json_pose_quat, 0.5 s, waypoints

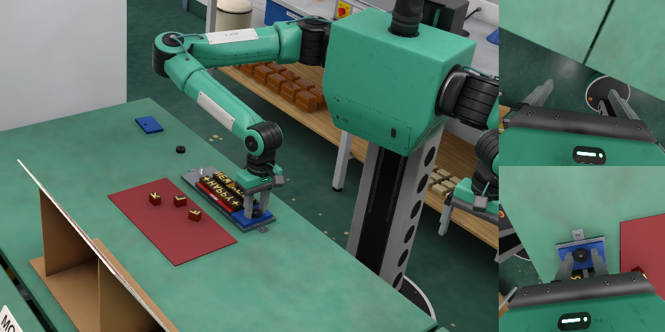R 469 -104 39, 0 1 -100, 97 -25 -1, 36. L 468 424 233, 0 0 -100, 0 -100 0, 110. Base. Camera 1672 721 1055, -70 -50 -52, -62 78 9
{"right": {"position": [0.469, -0.104, 0.039], "rotation": [0.004, -0.791, -0.612, 0.000], "gripper": 0.036}, "left": {"position": [0.468, 0.424, 0.233], "rotation": [0.001, 1.000, 0.001, -0.001], "gripper": 0.110}, "base": [0.000, 0.000, 0.000]}

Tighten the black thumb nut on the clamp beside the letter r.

{"right": {"rotation": [0.002, -0.310, -0.951, -0.003]}, "left": {"position": [0.467, 0.424, 0.233], "rotation": [0.001, 1.000, 0.000, -0.001]}}
